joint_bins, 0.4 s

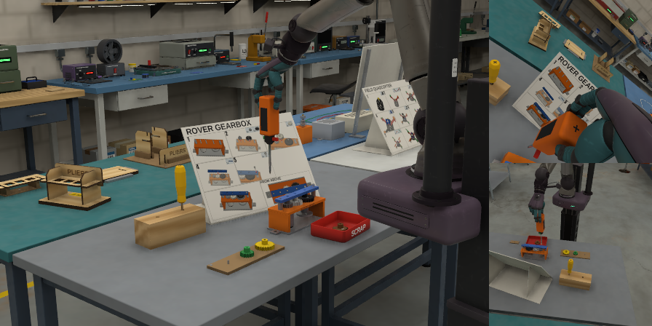R joints -4 22 -5 91 14 31 -19, 624 32 1233, 0 0 -100, 99 15 0, 35, tips 16 21 124, 25 71 125, 8 71 125, -10 42 56, -22 41 51. Torso joints 836. Base. Camera -861 1145 1523, 80 -55 -24, -57 -82 -2

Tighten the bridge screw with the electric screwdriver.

177 133 141 125 156 137 72 54 128 128 128 128 128 128 128 128 128 128 128 128 128 128 128 128 128 128 128
